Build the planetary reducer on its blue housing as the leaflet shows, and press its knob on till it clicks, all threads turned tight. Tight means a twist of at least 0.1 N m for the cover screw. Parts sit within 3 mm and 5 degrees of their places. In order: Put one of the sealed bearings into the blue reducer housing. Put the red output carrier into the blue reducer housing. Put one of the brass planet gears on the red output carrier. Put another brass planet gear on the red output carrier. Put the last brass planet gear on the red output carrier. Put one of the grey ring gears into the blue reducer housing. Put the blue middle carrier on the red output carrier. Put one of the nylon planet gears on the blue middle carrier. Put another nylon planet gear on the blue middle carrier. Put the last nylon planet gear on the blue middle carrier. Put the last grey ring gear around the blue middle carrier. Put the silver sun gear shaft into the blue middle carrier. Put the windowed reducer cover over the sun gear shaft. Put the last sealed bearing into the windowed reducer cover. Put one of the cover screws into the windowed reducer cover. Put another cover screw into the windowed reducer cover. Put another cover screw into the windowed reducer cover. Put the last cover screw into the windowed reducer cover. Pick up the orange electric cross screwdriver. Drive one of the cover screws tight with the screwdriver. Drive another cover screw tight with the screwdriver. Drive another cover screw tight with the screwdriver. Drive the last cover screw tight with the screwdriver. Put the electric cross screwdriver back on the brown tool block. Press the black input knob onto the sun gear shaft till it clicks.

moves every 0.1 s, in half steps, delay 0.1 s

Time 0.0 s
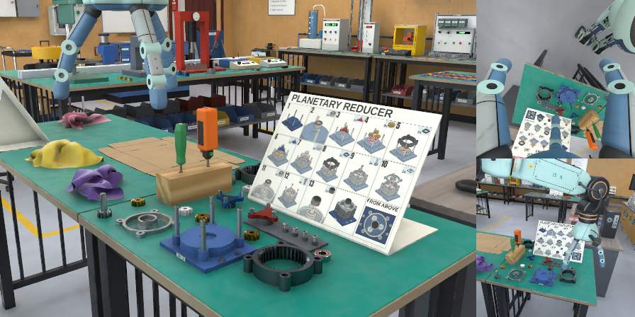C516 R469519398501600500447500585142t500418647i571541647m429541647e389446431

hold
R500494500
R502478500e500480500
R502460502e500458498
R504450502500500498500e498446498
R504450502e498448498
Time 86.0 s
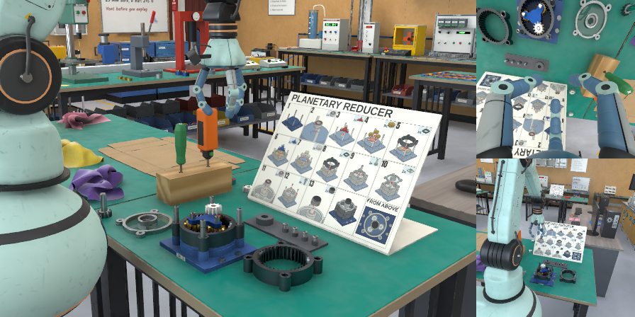C516 R495546517501600499461502592049t500468646i528516646m471516646e441434470

R529500628500458500500
R530512626500462500500
R530524626502466499500
R530534624502468499500
R530542620500468500500
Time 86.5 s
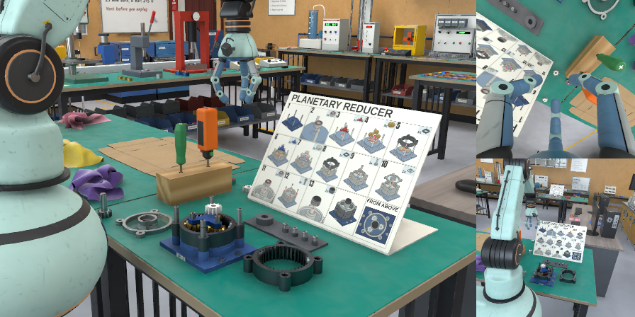C516 R503546551502600498429503571049t500468646i528516646m471516646e451448491

R529552616500466500500
R526564611502464499500
R523574598502464499500
R519582567501462498500
R511590536501460498500
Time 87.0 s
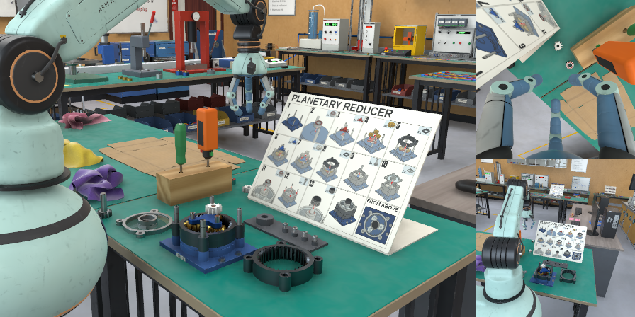C516 R511560581502600498411503545049t500468646i528516646m471516646e461476513

R502596499501460498500
R495600465501458498500
R488596439500462500500
R484590429498468499500
R484576436498476499500
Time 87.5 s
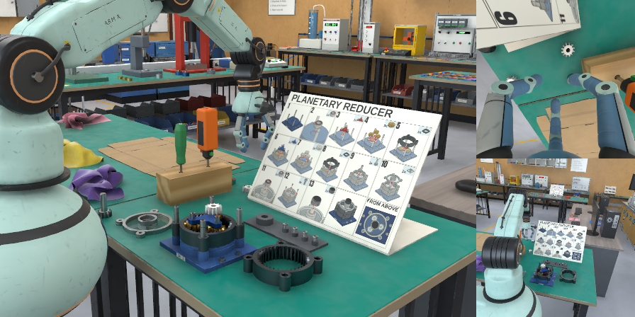C516 R511586578504600498400504509049t500468646i528516646m471516646e463484516

R488562451500484500500
R493544471500492500500
R498530485
R499514496
hold
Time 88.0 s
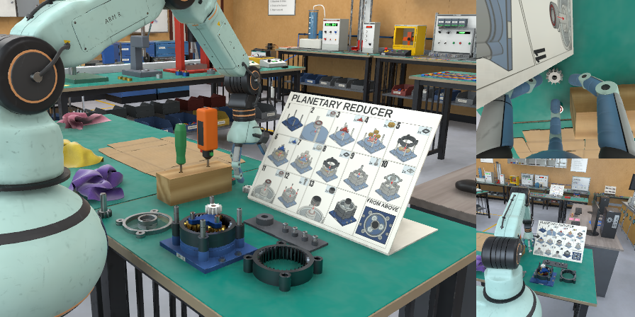C516 R508600567505600498400504495049t500468646i528516646m471516646e465483515

hold
R500500500
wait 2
R501504502500506500500
R503510503498512501500
R503520505498514501500
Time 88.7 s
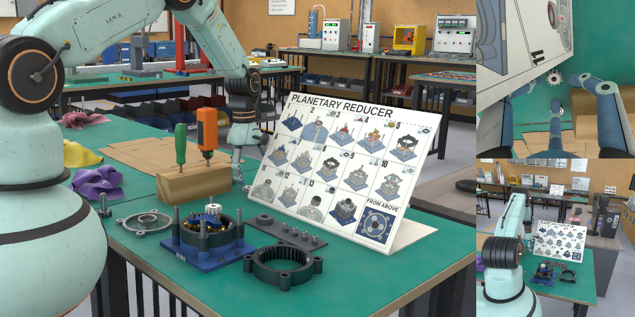C516 R508602567505600497400504497049t500468646i528516646m471516646e465484515

R501528504498512501500
R501528502
R502522501500502500500
R500512500
hold
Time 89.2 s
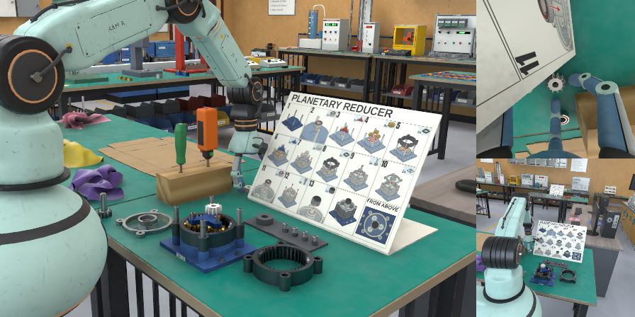C516 R509608568503600495400503505049t500468646i528516646m471516646e467490517

hold
Rt500505500i496498500m504498500
Rt500511500i490495500m509495500
Rt500511500i490494500m509495500
Rt500510500i490494500m509495500
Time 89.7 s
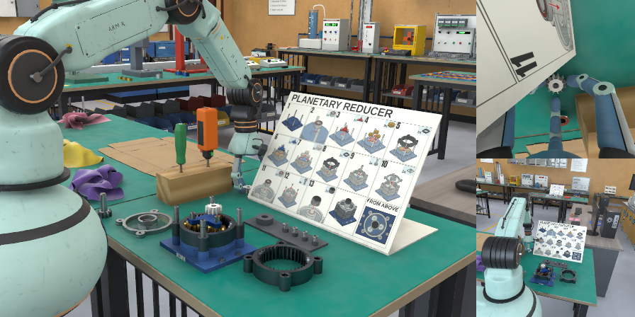C516 R509608568503600496400503505041t500472646i525514646m475514646e467490517

R500502500t500503499i496496498m503499499
R500502500t500510495i486490492m511494494
Rt500518490i477484485m518490488
Ri480485487m516491490
Rt500516492i482485488m514493492
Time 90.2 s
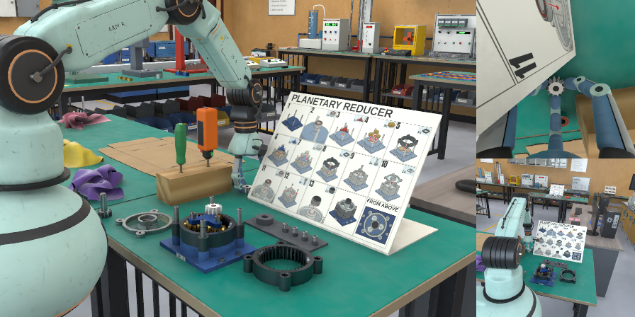C516 R509608568503600495400503505027t500477646i519514646m484509643e467490517

Rt500512494i485488491m512495494
Rt500511495i486488492m511495495
hold
Rt500512495m511496495
R500498500
R500490500
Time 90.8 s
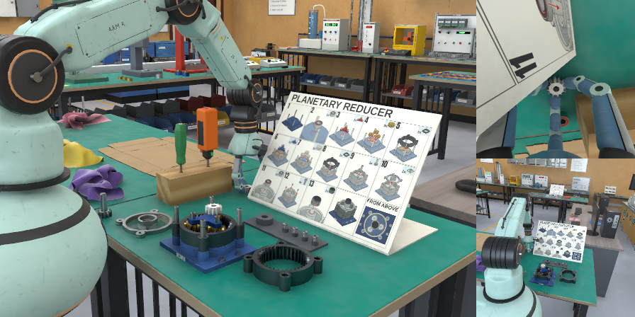C516 R509608568503600495400503505027t500478645i519512646m484509644e467490517

R499478502
R502460509
R505442520
R508424538
R511410553
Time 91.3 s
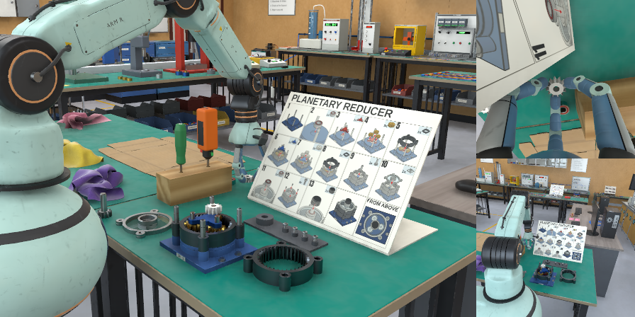C516 R509600570503600496400504505027t500478645i520512646m484509644e465486516

R511400557499502502500
R509394550t500513494i484488491m512495494
R503398526500502500500t500515493i482486489m515494493
R496406499t500517492i479485487m517492491
R487412463500502500500t500516492i481486488m515493492
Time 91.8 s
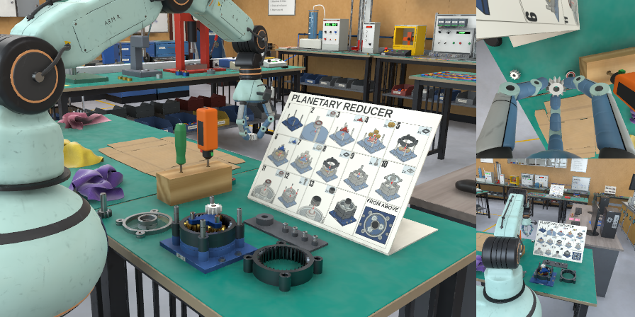C516 R511573582503600496400503506026t500478645i520512645m484509644e462484517

R479420434498504499500t500512495i485488492m510496496
R473432410498504499500t500513494i484488491m512495495
R470444397499504502500t500515493i482486489m514494493
R468456388499504502500t500517492i479485487m517492490
R468468383498504501500t500518491i478484486m518491489
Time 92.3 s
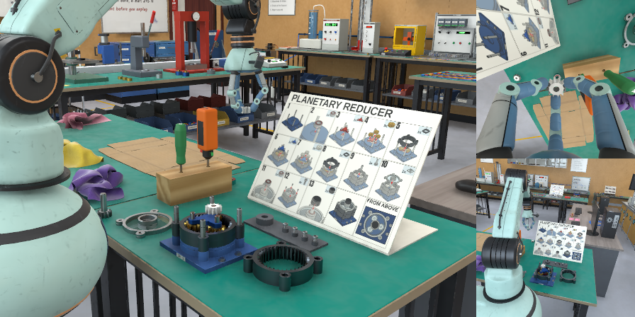C516 R505553564503600496400503509026t500478645i520512645m484509644e455458502

R466480381498504501500
R466490383498504501500m517491490
R466502381498504501500
R467512379498506501500
R466524381498506501500
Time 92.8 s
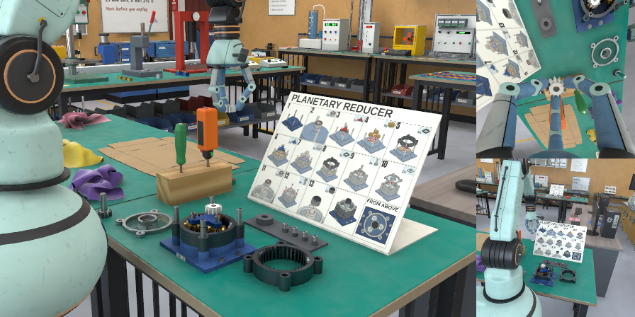C516 R497548536503600496401503512026t500478645i520511645m484509643e445439481

R466534387498506499500
R468544390498506499500
R471552395498506501500
R472562399499508502500
R472570403500508500500
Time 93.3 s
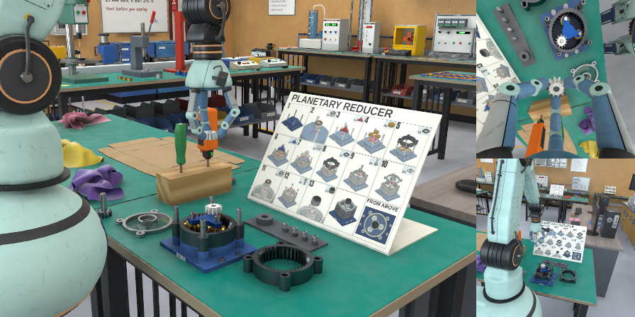C516 R487559502502600495402503519026t500478645i520511645m484509643e439433467

R476576415498506499500
R478578428498506499500
R485574448
R490564468
R495546486
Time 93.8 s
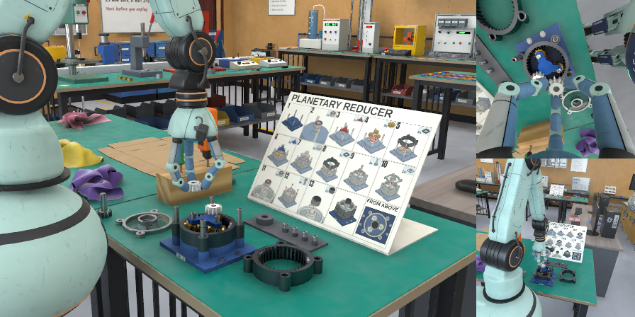C516 R480579480502600495403503524026t500478645i520511645m484509643e449437468

R499528498
R500512500t500515493i480486488m514493493
R500504500500502500500t500512495i484489491m509496496
hold
hold
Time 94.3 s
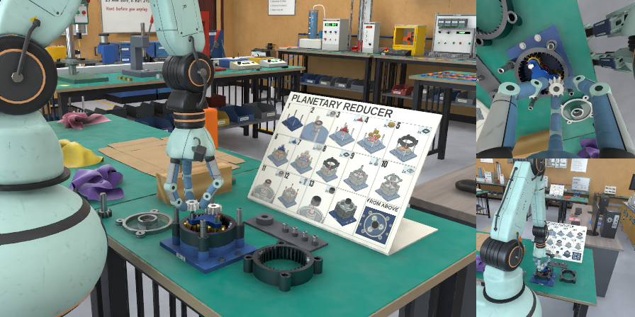C516 R480586479502600495403503525026t500478645i520512645m484509644e456441471

Ri485489491m510494495
hold
hold
R500502500500506500500
R501506498500514500500
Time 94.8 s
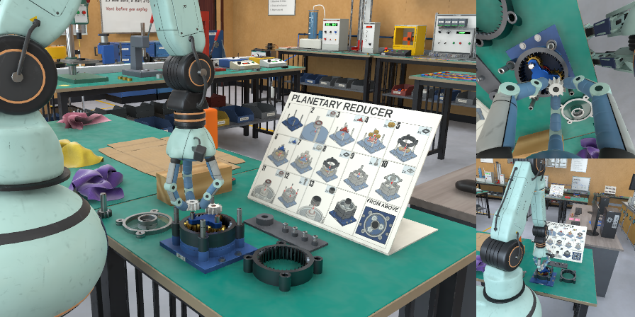C516 R480586479502600495403503525026t500478645i519511645m483509644e456441471

R501512498500512500500
R500518500500506500500
R500520500
R500520500500502500500i486491493m512494495
R500512500
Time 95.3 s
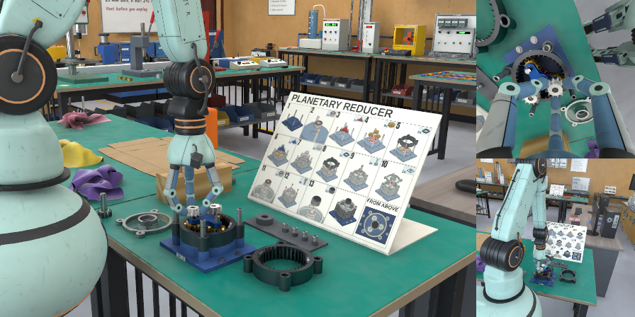C516 R480590478501600495405503532026t500478645i519510644m482510644e459443473

hold
hold
Ri485493493m512492494
Rt500509496i489494495m509494495
Rt500503499i496498499m503498499
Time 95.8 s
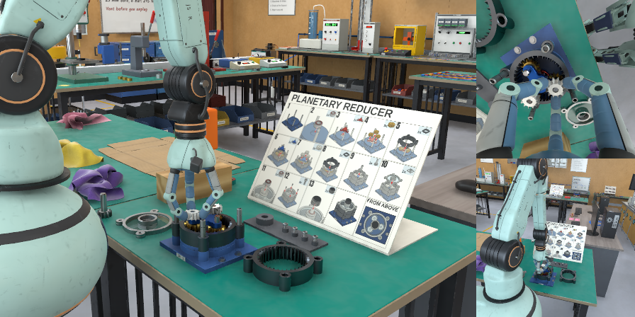C516 R480591478501600495406503533026t500478645i519510645m482510645e460444473

Rt500499500i501500500m499501500
Rt500497500i502501500m498502500
hold
hold
hold
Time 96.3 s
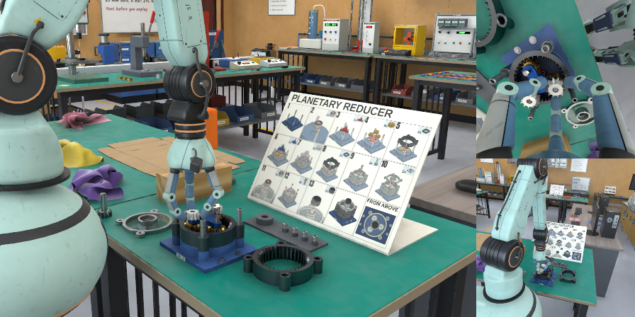C516 R480591478501600495406503533031t500476645i521512645m480512645e460444473

Rm499500500
Rt500498501i502501501m498501501
Rm497501501
Rt500498501i503502501m497501501
R500498500m498501501
R500490500t500499500m498501501
R502478501t500494500i505503500m494503500
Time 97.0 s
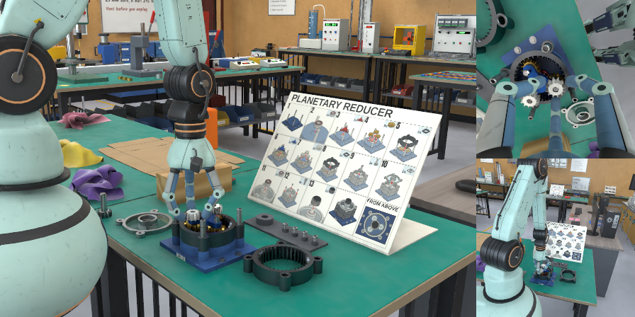C516 R480591478501600495406503533038t500473646i524514646m477513646e460444473

R503464503m495503500
R506454510501502498500
R517452529503506497500
R531454552505512497500
R544456576507516498500
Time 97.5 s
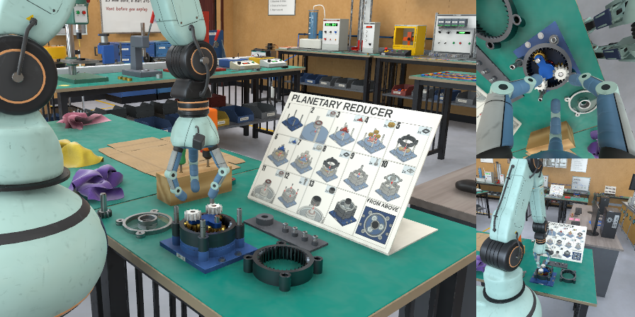C516 R483580483503600496407504536049t500467646i528516646m472516646e451438469

R553456593507520496500
R557458603510522494500
R554462606512524495500
R554464608512524495500
R552466612512524493500
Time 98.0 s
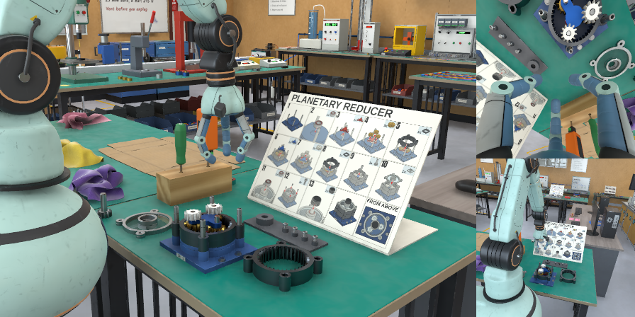C516 R497568509507600503416504554049t500467646i528516646m472516646e449438473

R548466615514524494500
R539466614514524495500
R532466617516524496500
R526466617516524496500
R519466619516526496500
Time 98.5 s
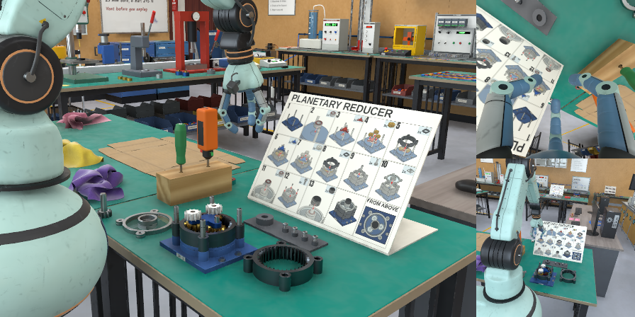C516 R509559541513598512431500572049t500467646i528516646m472516646e452444483

R514470622518526496500
R510480623520526495500
R510492623520526495500
R514510622522526496500
R524530618523526498500
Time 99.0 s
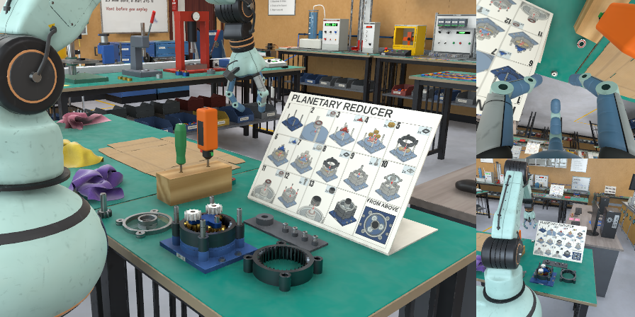C516 R513553574521595523451490586049t500467646i528516646m472516646e453452496

R537554608523526498500
R548572590523524498500
R553586579523522498500
R556592567521518498500
R555596556519516497500
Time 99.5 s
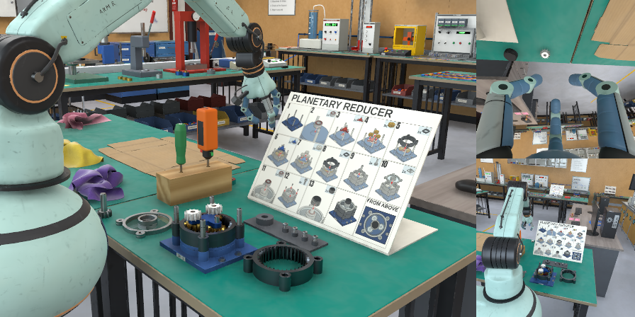C516 R525570600528589536471472592049t500467646i528516646m472516646e461475513

R552598545517514498500
R539590531513510499500
R528576518509506498500
R516552509505504497500
R508534502
